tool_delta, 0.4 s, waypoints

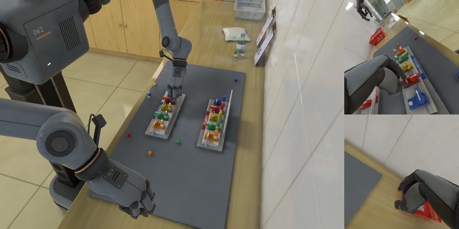R -84 503 248, 1 100 0, 93 -1 -37, 28, tips 17 24 123, 25 68 125, 6 69 124, -13 40 67. L 6 681 836, 0 100 1, 18 -1 98, 5, tips 18 -37 123, 25 -59 124, 6 -58 124, -14 -43 57. Base. Camera 755, 0 69 72, 100 0 0

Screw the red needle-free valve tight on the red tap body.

R501501501500500500501t500500500i500500500m500500500r500500500 L497498499501500564495t501474489i499512495m500509496r500500500 B500500500
